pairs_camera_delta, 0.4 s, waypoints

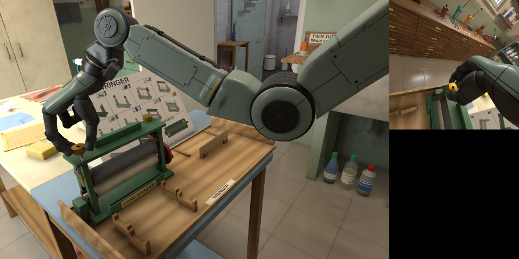R -257 34 576, 4 90 44, -99 11 -13, 20, tips 19 36 149, 31 76 150, 8 74 150, -14 52 68. Base. Camera 1282, -4 -89 -45

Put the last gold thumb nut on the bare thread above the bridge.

position x=+2 y=+11 z=+7 rotation rx=-0.7 ry=+0.1 rz=-0.1 grip=-15 thumb thumb_x=+1 thumb_y=+15 thumb_z=-4 index index_x=-1 index_y=-8 index_z=-3 middle middle_x=+0 middle_y=-8 middle_z=-3 ring ring_x=+0 ring_y=+0 ring_z=+0 | base forward=+0 left=+0 turn_left=+0.0
